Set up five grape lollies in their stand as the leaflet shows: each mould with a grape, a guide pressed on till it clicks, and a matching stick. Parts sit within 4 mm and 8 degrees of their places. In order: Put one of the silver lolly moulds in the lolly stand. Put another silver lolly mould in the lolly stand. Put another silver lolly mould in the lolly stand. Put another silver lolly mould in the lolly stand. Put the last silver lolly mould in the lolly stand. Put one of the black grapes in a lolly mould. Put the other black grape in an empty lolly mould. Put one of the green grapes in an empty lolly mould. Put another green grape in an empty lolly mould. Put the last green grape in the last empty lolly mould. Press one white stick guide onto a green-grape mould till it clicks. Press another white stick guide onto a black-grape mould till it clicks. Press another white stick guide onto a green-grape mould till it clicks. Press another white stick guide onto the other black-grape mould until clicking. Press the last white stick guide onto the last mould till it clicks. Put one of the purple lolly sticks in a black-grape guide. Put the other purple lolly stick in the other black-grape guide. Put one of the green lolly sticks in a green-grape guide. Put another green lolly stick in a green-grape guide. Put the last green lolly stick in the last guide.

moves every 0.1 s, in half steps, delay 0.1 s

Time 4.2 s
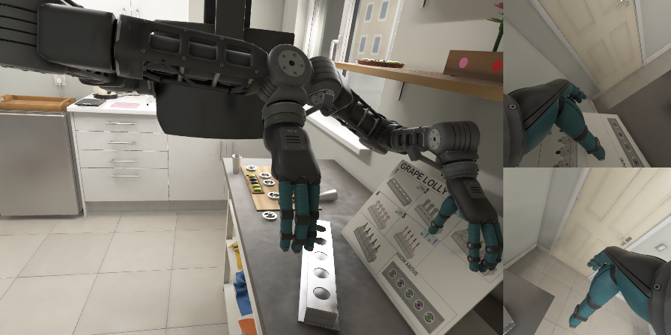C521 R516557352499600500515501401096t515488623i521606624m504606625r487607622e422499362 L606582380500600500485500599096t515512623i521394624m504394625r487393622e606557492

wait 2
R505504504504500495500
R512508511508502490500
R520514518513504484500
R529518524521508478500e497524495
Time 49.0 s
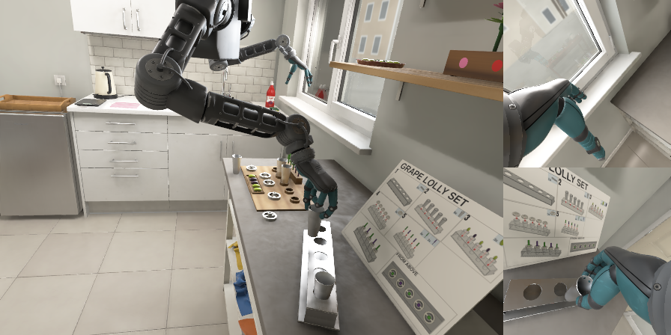C521 R548596429500600500570500429036t515517625i524568625m506568626r490542557e444521436 L564539671500600500401500517096t515512623i521394624m504394625r487393622e455518682

R502496391
R501498401498504501500
R500504417t500511498i500495499r500501499
R502514447t500513498m500494498
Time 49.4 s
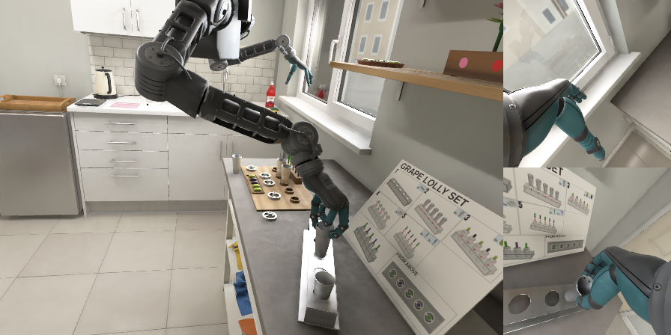C521 R549596406500600500568500427036t515517625i524568625m506568626r490543557e447515430 L564539671500600500401500517096t515512623i521394624m504394625r487393622e455518682

R500522473m500493498
R500518490t501513498
hold
R500500500
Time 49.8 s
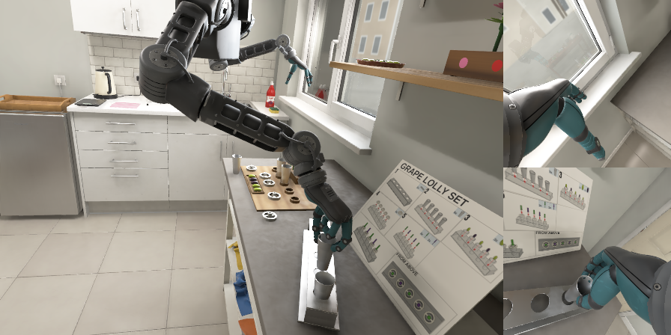C521 R549599402500600500568500427036t515518625i524568625m506568626r490543556e448516431 L564539671500600500401500517096t515512623i521394624m504394625r487393622e455518682

hold
hold
hold
R499506498
R500512497
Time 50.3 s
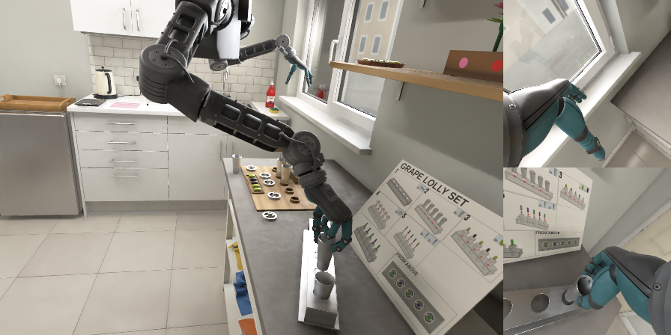C521 R549599402500600500568500427036t515518625i524568625m507568626r490543556e448516431 L564539671500600500401500517096t515512623i521394624m504394625r487393622e455518682

R500526497
R502536499498500501500
R500548500
R500550500
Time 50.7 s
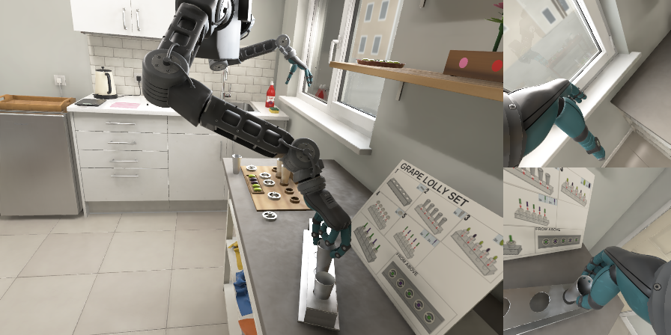C521 R549604401499600499568500427036t515518625i524568625m507568626r490543556e450519433 L564539671500600500401500517096t515512623i521394624m504394625r487393622e455518682

R500542500
R500526500
R500512500
Rt502513498i498494499
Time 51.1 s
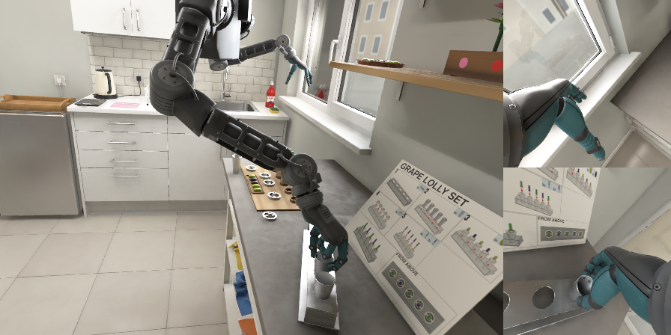C521 R549613401499600499568500427036t515518625i524568625m507568626r490543556e452525436 L564539671500600500401500517096t515512623i521394624m504394625r487393622e455518682

hold
hold
Rt501510499i500496499m500495499
R500498500t500503500i500498500m500498500
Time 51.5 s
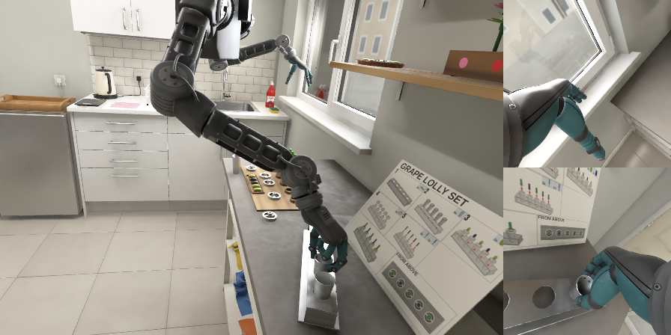C521 R549613402499600499568500427036t516517625i523568626m506568626r490543556e452525437 L564539671500600500401500517096t515512623i521394624m504394625r487393622e455518682

Rt500499500i500501500m500501500e503492493
Rt500497500i500503500m500503500
R500498500t500495500i500505500m500505500
R500494500t500485499i500519499m500520498r500498504
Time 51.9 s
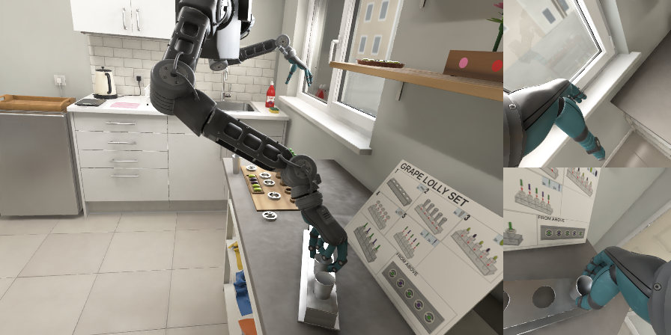C521 R549613402499600499568500427041t515515625i524571626m507571626r490543556e452524436 L564539671500600500401500517096t515512623i521394624m504394625r487393622e455518682

R500480503t500490500i500517500m500517499r500499505
R500466507t500496499i500511499r500499505
R498464528501496502500t500501500r500499505
R497470556501492502500r500499505
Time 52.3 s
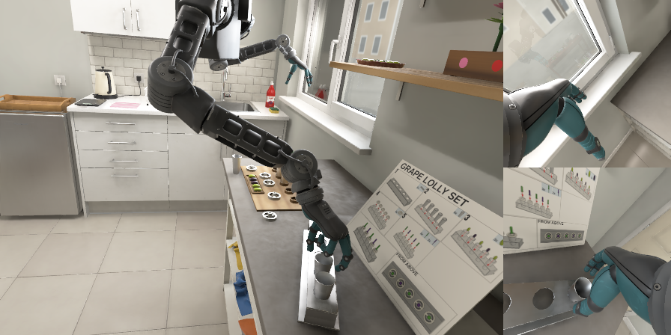C521 R549609402499600499568500427068t515504624i524588626m507588625r490542561e451522434 L564539671500600500401500517096t515512623i521394624m504394625r487393622e455518682

R495482584500490500500r500499504
R496492606502488499500
R494496614502486499500
R496494613500486500500
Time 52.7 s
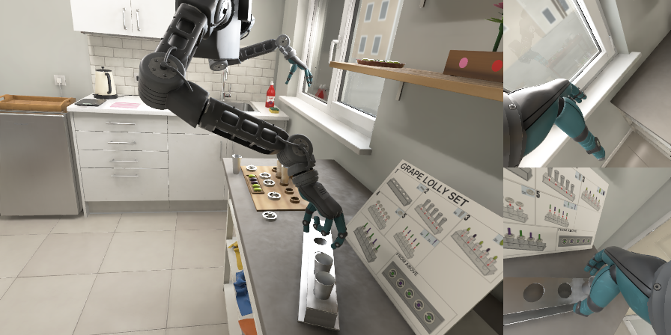C521 R548604418499600499573500432068t515505624i524588625m507588625r490540566e446521435 L564539671500600500401500517096t515512623i521394624m504394625r487393622e455518682

R496496613500486500500e490516517
R497496614501486502500e494518516
R496496613501486502500e496524522
R496496613500486500500e497530527
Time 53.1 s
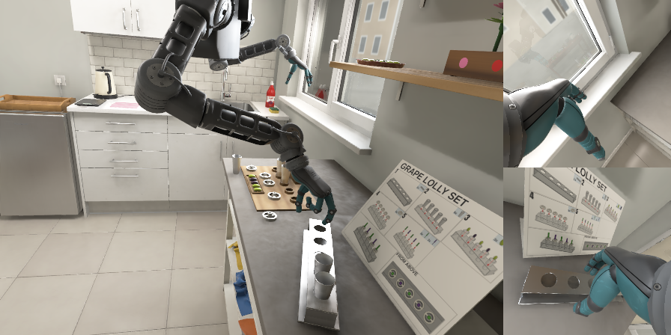C521 R547603445499600499581500441068t515505624i524588625m507588625r490540566e443526440 L564539671500600500401500517096t515512623i521394624m504394625r487393622e455518682

R494496614502484499500
R496496613502484499500
R496496613500486500500
R497496614501486502500
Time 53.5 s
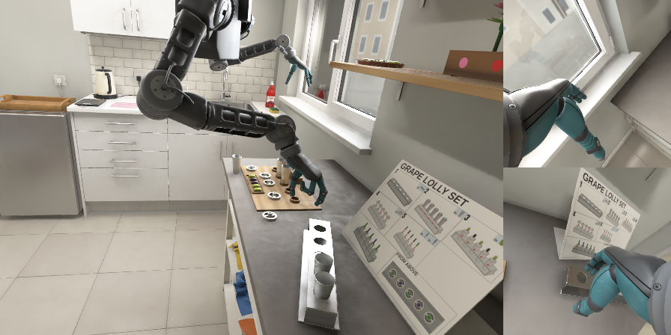C521 R546602466500600500586500449068t515505624i524588625m507588625r490540566e443531445 L564539671500600500401500517096t515512623i521394624m504394625r487393622e455518682

R497496614501486502500e513534540
R496496613500486500500e515534543
R496496613500486500500e514534548
R494498614500486500500e515534553
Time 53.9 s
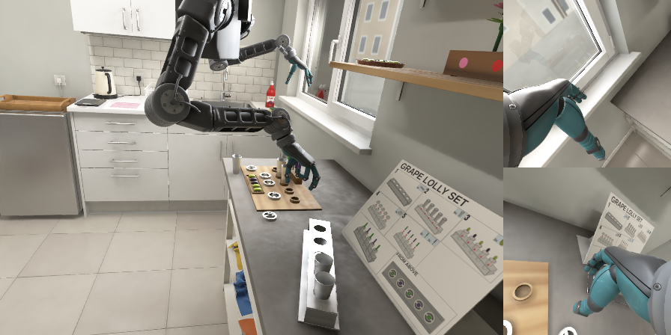C521 R545601493500600499591500459068t515505624i524588625m507588625r490540566e446541457 L564539671500600500401500517096t515512623i521394624m504394625r487393622e455518682

R496496613502486499500e516534555
R496496613502486499500e517532556
R496496613501486502500e521530558
R496496613500486500500e524526562
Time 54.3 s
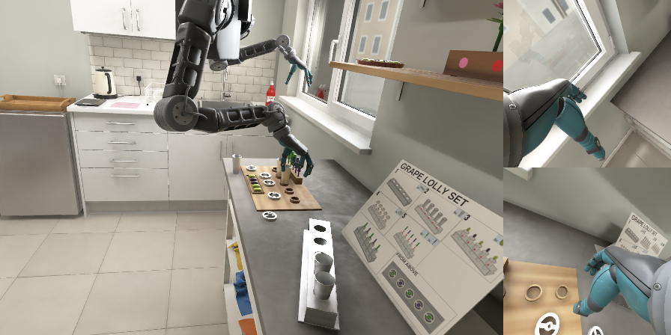C521 R544600517500600500595500469068t515505624i524588625m507588625r490540566e450548469 L564539671500600500401500517096t515512623i521394624m504394625r487393622e455518682

R494496614500486500500
R495496611500486500500
R497500600503486500500
R498504584502488499500
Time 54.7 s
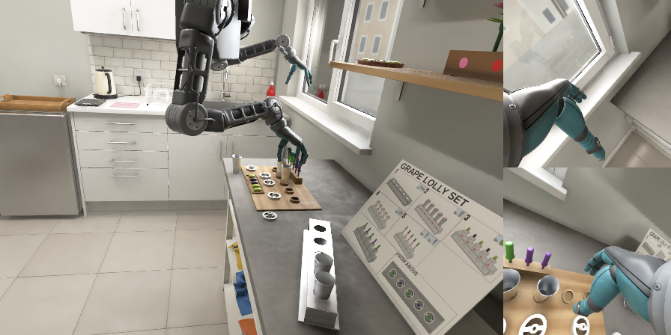C521 R543599541500600500598500478068t515505624i524588625m507588625r490540566e455552483 L564539671500600500401500517096t515512623i521394624m504394625r487393622e455518682

R497514556
R499522530500496500500
R499518508
hold
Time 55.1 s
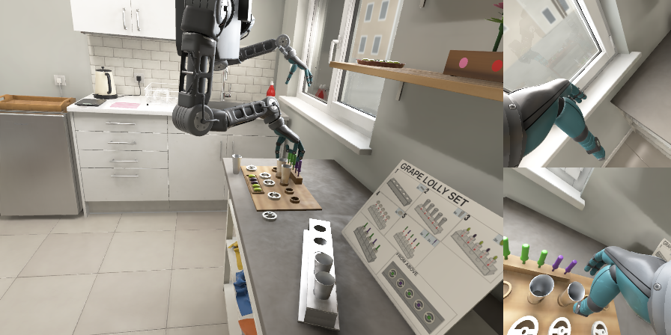C521 R543602551500600500599500483068t515505624i524588625m507588625r490540566e456553488 L564539671500600500401500517096t515512623i521394624m504394625r487393622e455518682

hold
hold
hold
R500506500t500505500i500493500m500495500
R500514500
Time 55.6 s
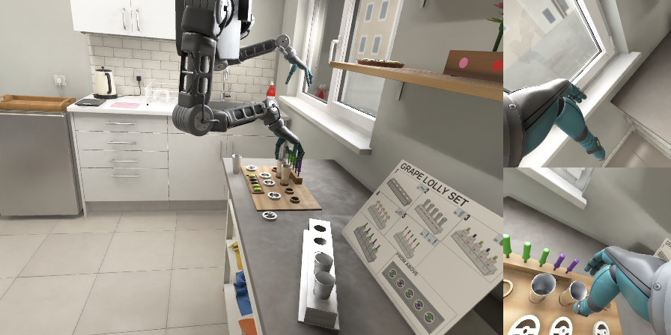C521 R543603551500600500599500483067t515506624i524588625m507588625r490540566e456553488 L564539671500600500401500517096t515512623i521394624m504394625r487393622e455518682

R502524499t500505500i500494500m500495500e507500495
R502532499t500504500i500495500m500495500
R502534499t500504500i500495500m500495500
R500530500t499504500i500495500m500495500
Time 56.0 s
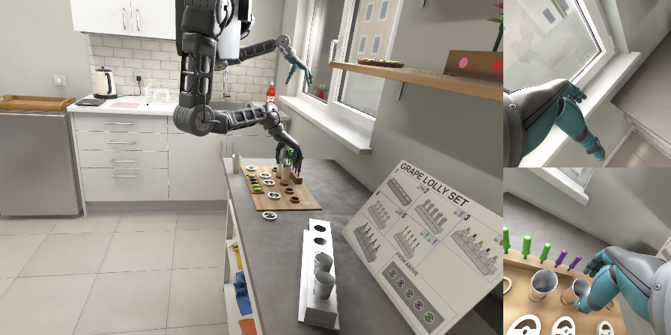C521 R543609551500600500599500483052t516512624i524578625m506580625r490540566e457553488 L564539671500600500401500517096t515512623i521394624m504394625r487393622e455518682

R500522500t499504500i500495500m500495500
R500514500t500504500i500496500m500495500
Rt500504500i500496500m500495500
Rt500504500i500496500m500495500
